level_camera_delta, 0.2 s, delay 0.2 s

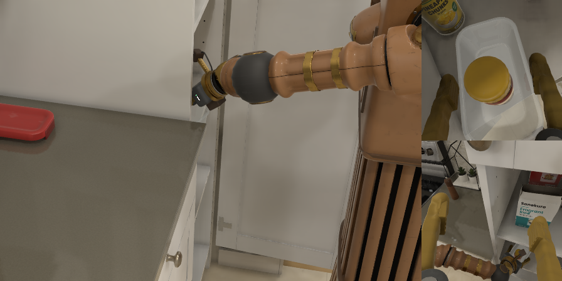R 98 391 1336, -91 35 -20, -9 32 94, 100. L -36 895 1414, -64 67 38, 51 0 86, 89. Camera 1768, 3 58 82, 100 -4 0

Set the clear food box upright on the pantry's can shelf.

R500500500500500500500 L450503510499488500486
